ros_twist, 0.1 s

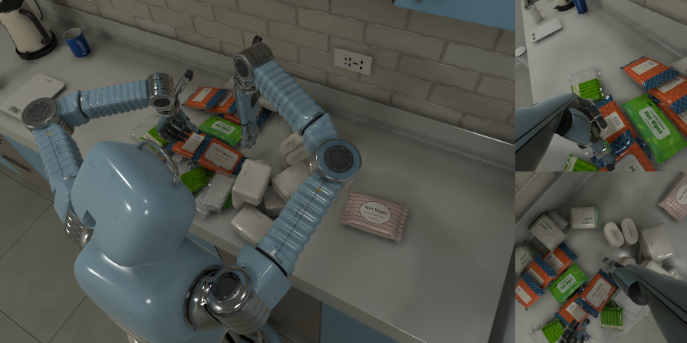R 506 147 257, -7 95 -32, 6 -31 -95, 53, tips 57 140 61, 29 202 92, 5 218 91, -20 206 88, -44 176 77. L 466 279 132, 20 -59 -78, -6 -81 59, 53, tips 16 -55 128, 25 -124 127, 6 -125 127, -11 -125 123, -27 -128 106. Camera -71 -398 1048, 44 37 -82, 50 -86 -11

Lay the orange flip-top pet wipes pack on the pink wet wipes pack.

right_twist: {linear: {x: -0.024, y: 0.136, z: -0.115}, angular: {x: 0.02, y: 0.01, z: -0.05}}
right_gripper: {position: 0.053}
right_thumb: {thumb_x: 0.000, thumb_y: 0.000, thumb_z: 0.000}
right_index: {index_x: 0.000, index_y: 0.000, index_z: 0.000}
right_middle: {middle_x: 0.000, middle_y: 0.000, middle_z: 0.000}
right_ring: {ring_x: 0.000, ring_y: 0.000, ring_z: 0.000}
right_little: {little_x: 0.000, little_y: 0.000, little_z: 0.000}
left_twist: {linear: {x: 0.000, y: 0.003, z: -0.001}, angular: {x: 0.00, y: 0.00, z: 0.00}}
left_gripper: {position: 0.053}
left_thumb: {thumb_x: 0.000, thumb_y: 0.000, thumb_z: 0.000}
left_index: {index_x: 0.000, index_y: 0.000, index_z: 0.000}
left_middle: {middle_x: 0.000, middle_y: 0.000, middle_z: 0.000}
left_ring: {ring_x: 0.000, ring_y: 0.000, ring_z: 0.000}
left_little: {little_x: 0.000, little_y: 0.000, little_z: 0.000}
